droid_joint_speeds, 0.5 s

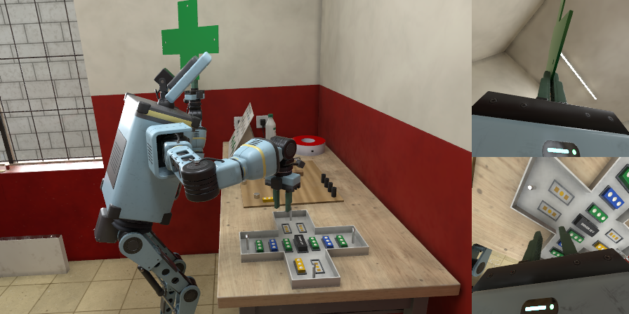R joints 110 100 -82 116 -88 95 -8, 326 -530 100, -1 -1 -100, 40 -91 1, 34. L joints 53 -11 25 137 -58 24 132, 345 343 477, 7 3 100, -87 -49 8, 4. Torso joints 440. Base. Camera -249 -1416 635, 40 86 -32, 90 -43 -5

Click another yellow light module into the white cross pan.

[-0.08, -0.48, 0.11, 0.25, 0.01, 0.01, 1.53, 0.69, 0.00, 0.00, 0.00, 0.00, 0.00, 0.00, 0.00, 1.00, 0.000, 0.000, 0.000, 0.000]
